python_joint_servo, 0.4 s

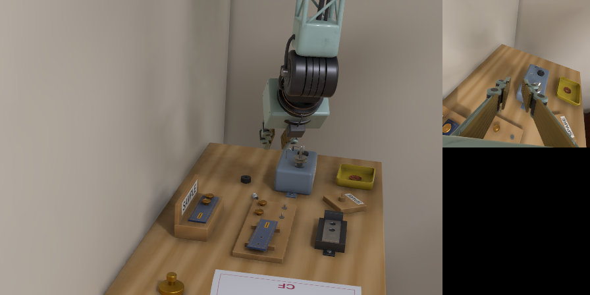R joints 14 35 143 -120 49 -3, 566 -361 995, 23 -73 -65, -95 -31 1, 29. Torso joints 150. Camera 417 1122 1507, 17 -92 -34, -98 -20 5
arm.servo_j([0.247, 0.616, 2.493, -2.100, 0.851, -0.047])
arm.gripper.move(0.029)
torso.move(0.150)

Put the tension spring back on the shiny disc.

arm.servo_j([0.189, 0.728, 2.489, -2.211, 0.916, 0.077])
